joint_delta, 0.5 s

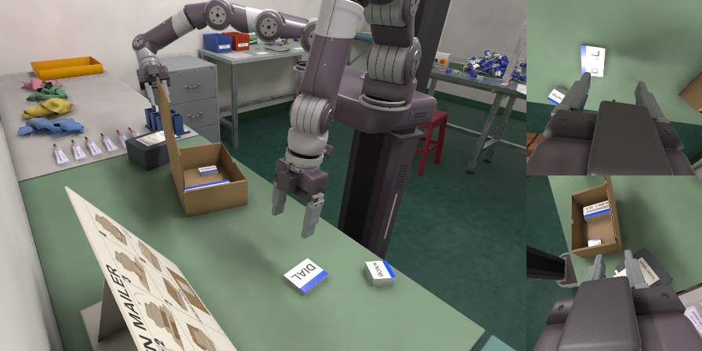R joints 21 79 -12 53 -136 -88 57, 581 -224 199, -4 77 -64, 100 0 -7, 36. L joints 29 35 17 107 8 15 -19, 407 368 123, 10 2 -99, 29 -96 1, 79. Torso joints 743. Base. Camera 678 839 545, -34 -79 -51, -92 38 2

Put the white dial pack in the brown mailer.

R500500500499500500500500 L578595519425523464423500 B500500500
